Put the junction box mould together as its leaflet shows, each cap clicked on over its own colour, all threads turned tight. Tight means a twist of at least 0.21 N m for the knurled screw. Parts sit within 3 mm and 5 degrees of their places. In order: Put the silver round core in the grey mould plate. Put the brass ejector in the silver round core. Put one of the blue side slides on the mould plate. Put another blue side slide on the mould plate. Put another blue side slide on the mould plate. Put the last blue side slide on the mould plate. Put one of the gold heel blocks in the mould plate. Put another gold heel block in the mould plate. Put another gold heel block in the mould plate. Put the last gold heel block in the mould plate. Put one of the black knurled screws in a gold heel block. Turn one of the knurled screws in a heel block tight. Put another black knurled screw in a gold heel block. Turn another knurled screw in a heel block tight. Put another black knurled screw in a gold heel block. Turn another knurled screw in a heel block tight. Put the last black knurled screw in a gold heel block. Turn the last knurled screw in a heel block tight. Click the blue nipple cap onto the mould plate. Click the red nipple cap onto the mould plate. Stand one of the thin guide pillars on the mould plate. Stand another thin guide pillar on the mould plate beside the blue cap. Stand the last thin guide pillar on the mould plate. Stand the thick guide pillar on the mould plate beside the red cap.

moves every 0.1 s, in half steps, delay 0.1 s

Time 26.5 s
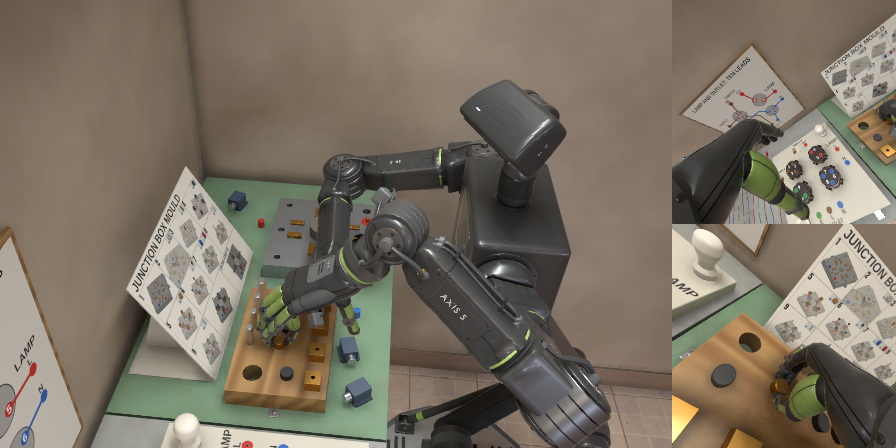C540 R479775488500600500400500509016t515531624i524563625m506562624r490540561l479539555e514718562 L500673408500600501600500491096t515512623i521394624m504394625r487393622l472396602e577666372

R503494501r500501497l500500498
R503480501l500500498e500498500
R503464501r500501498l500501498
R502458503
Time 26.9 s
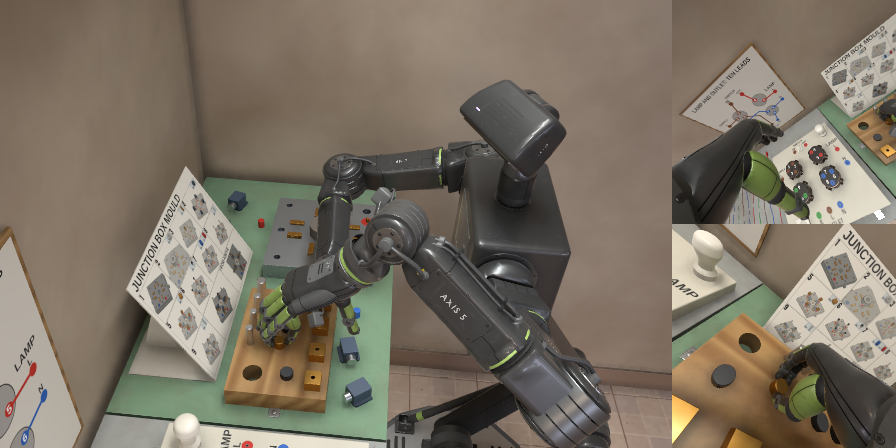C540 R479773488500600500400500509017t515531624i524563625m506562625r490541558l479539553e514717562 L500673408500600501600500491096t515512623i521394624m504394625r487393622l472396602e577666372

R501454502t501511497i498493498m500496498r499501499l500501499
R501454502t501513497i498492498m500495498r499501499l500501499
R502452503t502514496i498491498m500494498
R505442513t502515495i499491497r500501499l500501499
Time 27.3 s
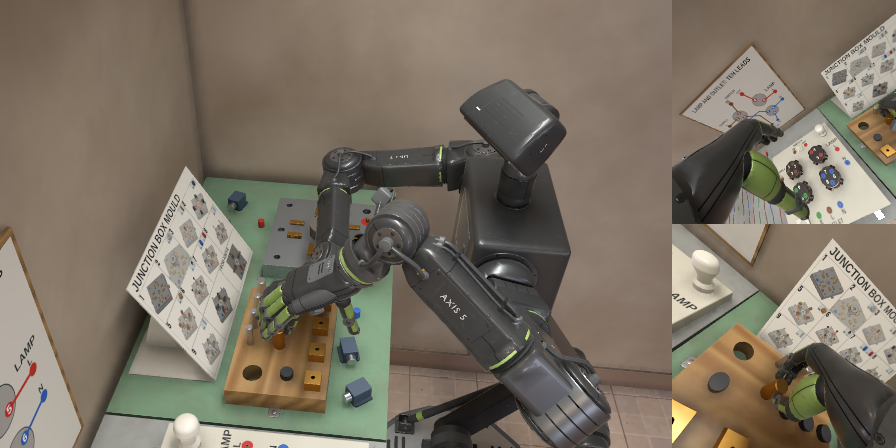C540 R479764488499600500400499509017t515531624i524563625m506562625r490542557l478541551e513712562 L500673408500600501600500491096t515512623i521394624m504394625r487393622l472396602e577666372

R509430529m499494497
R517444566
R525468601e522494593
R528484620e536500613
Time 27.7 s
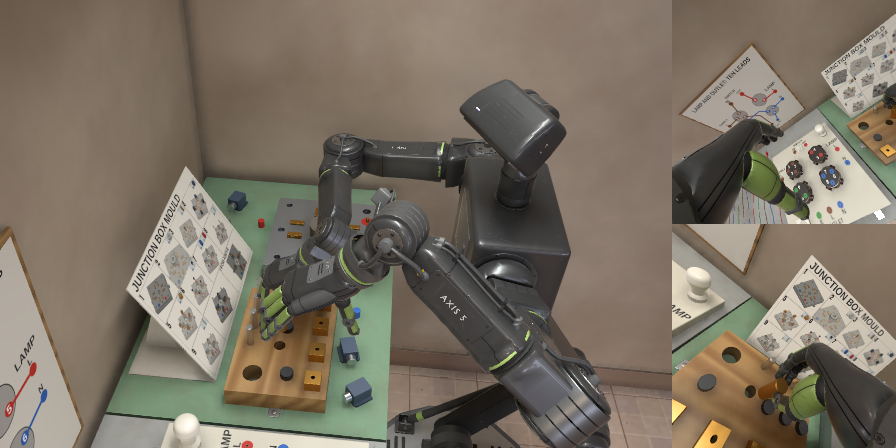C540 R481752497499600500400499509016t515532624i524563625m506562624r490543556l478542551e515706575 L500673407500600501600500491096t515512623i521394624m504394625r487393622l472396602e577666372

R530486623499498498500
R529486621
R528488620
R528490620
